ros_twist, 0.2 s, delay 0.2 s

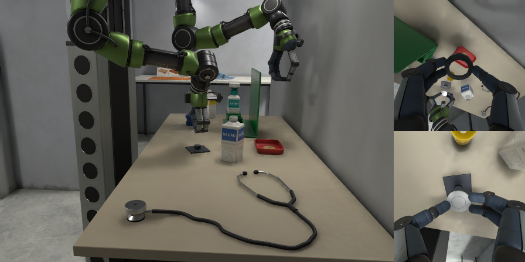R 245 -9 67, 0 0 -100, 59 -81 0, 30, tips 0 -24 129, 12 23 130, -12 23 130. L 501 151 253, 0 0 -100, 71 -71 0, 46, tips 0 32 145, 12 -31 147, -12 -31 146. Base. Camera 580 -1010 344, -31 92 -25, 95 32 1

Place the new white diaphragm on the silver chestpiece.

right_twist: {linear: {x: -0.001, y: -0.007, z: 0.000}, angular: {x: 0.00, y: 0.00, z: 0.00}}
right_gripper: {position: 0.015}
right_thumb: {thumb_x: 0.000, thumb_y: 0.000, thumb_z: 0.000}
right_index: {index_x: 0.000, index_y: 0.000, index_z: 0.000}
right_middle: {middle_x: 0.000, middle_y: 0.000, middle_z: 0.000}
left_twist: {linear: {x: -0.001, y: -0.008, z: 0.002}, angular: {x: 0.00, y: 0.00, z: 0.00}}
left_gripper: {position: 0.031}
left_thumb: {thumb_x: 0.000, thumb_y: 0.000, thumb_z: 0.000}
left_index: {index_x: 0.000, index_y: 0.000, index_z: 0.000}
left_middle: {middle_x: 0.000, middle_y: 0.000, middle_z: 0.000}
cmd_vel: {linear: {x: -0.035, y: -0.171}, angular: {z: -0.10}}
